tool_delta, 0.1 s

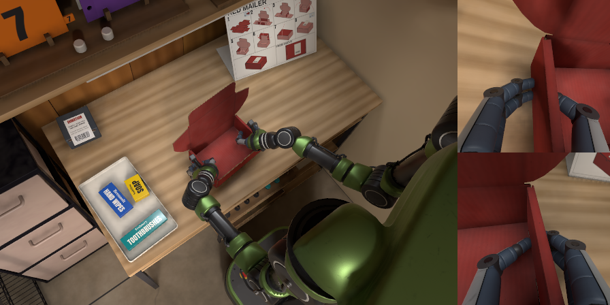R 155 1250 674, -36 68 64, 80 -14 59, 4, tips 0 -11 142, 12 11 147, -12 11 146. L -19 1247 517, -25 79 55, 81 -15 57, 10, tips 0 21 142, 12 -6 144, -12 -6 144. Base. Camera 2094, 7 90 42, 100 -8 0

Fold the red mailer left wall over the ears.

R498499502499500500496t500505498i500492497m500492496 L500504500501502501490t500485495i500519491m500519491 B500500500
